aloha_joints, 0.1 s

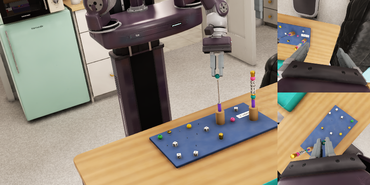R joints -53 48 14 92 -53 41 -43, 408 80 211, 40 -32 -86, -63 -77 -1, 15. L joints 32 10 16 113 0 40 -32, 344 364 350, 0 0 -100, 0 100 0, 94. Torso joints 784. Base. Camera 1474 -590 778, -85 30 -43, 39 91 -15
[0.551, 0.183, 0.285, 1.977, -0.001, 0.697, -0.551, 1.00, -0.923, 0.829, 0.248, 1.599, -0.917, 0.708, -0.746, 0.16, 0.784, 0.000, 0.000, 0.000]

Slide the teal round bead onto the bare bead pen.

[0.552, 0.183, 0.285, 1.978, -0.001, 0.697, -0.552, 1.00, -0.919, 0.838, 0.251, 1.593, -0.927, 0.704, -0.739, 0.10, 0.784, 0.000, 0.000, 0.000]
